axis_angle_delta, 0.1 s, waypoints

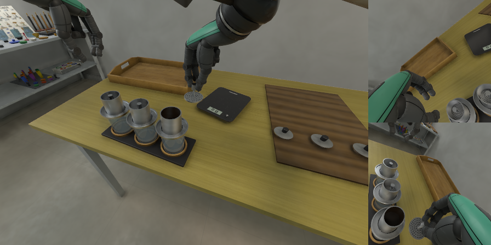R 541 -29 373, 4 5 -100, 89 45 6, 1, tips 16 38 124, 25 59 126, 6 49 123, -10 43 56, -22 42 51. L 606 233 420, 1 -1 -100, -94 33 -1, 27, tips 15 -26 125, 24 -67 125, 6 -68 125, -10 -40 66, -22 -39 60. Base. Head 0 24. Camera 236 0 533, 73 0 -68, 0 -100 0

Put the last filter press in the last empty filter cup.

right position: -1.5 4.9 -1.1; rotation: 0.26 -0.28 0.92 2.3; gripper: 0.0; thumb: 0.4 1.0 -0.3; index: -0.3 -1.1 -0.4; middle: 0.0 0.0 0.0; ring: 0.0 0.0 0.2; little: 0.1 0.0 0.1
left position: 0.1 0.0 -0.1; rotation: -0.09 0.43 0.90 0.1; gripper: 2.7; thumb: 0.0 0.0 0.0; index: 0.0 0.0 0.0; middle: 0.0 0.0 0.0; ring: 0.0 0.0 -0.1; little: 0.0 0.0 0.0
base: 0.0 -0.1 0.0
head: -0.3 0.0
